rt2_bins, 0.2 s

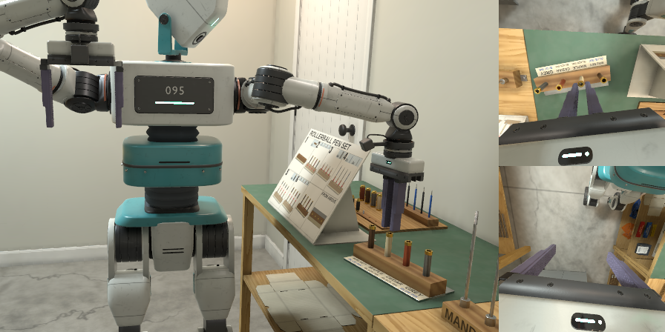R 350 -200 350, 0 0 -100, 0 100 0, 128. L 415 498 119, 0 0 -100, -97 -26 0, 18. Base. Camera 1437 -66 486, -96 20 -21, 20 98 3

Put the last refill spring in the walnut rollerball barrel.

0 128 128 128 128 128 128 0 115 137 143 128 128 112 219 128 128 128
